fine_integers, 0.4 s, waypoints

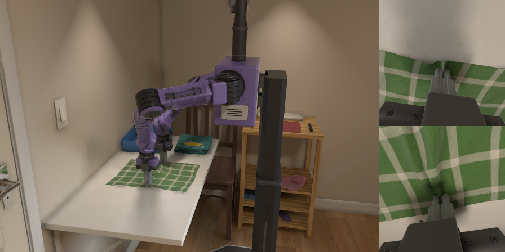R 424 -89 793, 0 0 -100, 100 0 0, 5. L 424 154 794, 0 0 -100, 100 0 0, 2. Base. Camera -71 1509 1526, 21 -93 -31, -98 -22 0
42403,-8870,79349,22158,22207,-25,470,42403,15358,79352,22216,22178,25,234,0,0,0

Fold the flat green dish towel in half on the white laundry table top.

42671,-9096,82792,22165,22203,-47,652,42769,15551,82866,22207,22171,-45,0,3,0,2
